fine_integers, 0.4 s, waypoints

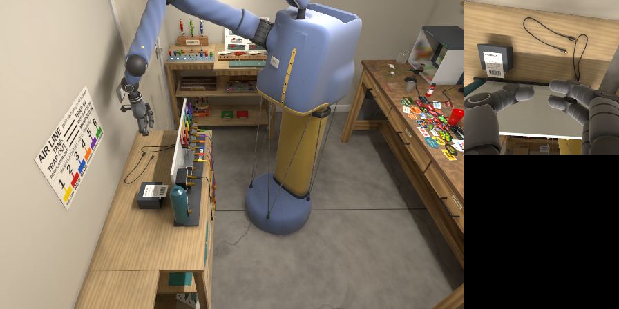R 851 -240 1148, -9 6 -99, -60 -80 1, 24, tips 0 -24 158, 15 22 160, -15 22 160. Base. Camera 1273 923 2076, -47 -56 -69, -77 64 0
85065,-24037,114833,-29471,9911,1579,2357,0,-2382,15814,1517,2215,15987,-1517,2236,16016,0,0,0

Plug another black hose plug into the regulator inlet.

87693,-26720,105578,-31381,1451,1519,2383,0,-2420,15843,1517,2228,15980,-1517,2210,16003,4,-1,0
